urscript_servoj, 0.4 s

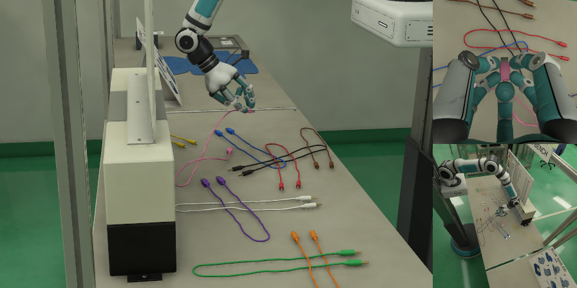R joints 25 69 83 -10 66 -59, 428 -214 156, -61 11 -79, 63 68 -39, 24, tips 0 -24 146, 23 -8 147, 10 11 146, 13 -17 94, -12 -5 145. Torso joints 970. Base. Camera 724 1569 716, -11 -93 -35, -99 12 0
servoj([0.4355, 1.1967, 1.4416, -0.1741, 1.1571, -1.0211])
rq_move(217)
set_thumb([0.000, -0.024, 0.146])
set_index([0.023, -0.008, 0.147])
set_middle([0.010, 0.011, 0.146])
set_ring([0.013, -0.017, 0.094])
set_little([-0.012, -0.005, 0.145])
set_torso([0.970])
set_base([0.000, 0.000, 0.0000])

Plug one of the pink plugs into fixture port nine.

servoj([0.5639, 1.1921, 1.4303, 0.1084, 1.2257, -0.8773])
rq_move(241)
set_index([0.024, -0.007, 0.146])
set_middle([0.000, 0.003, 0.139])
set_little([-0.001, 0.002, 0.137])
set_base([0.000, 0.000, 0.0003])
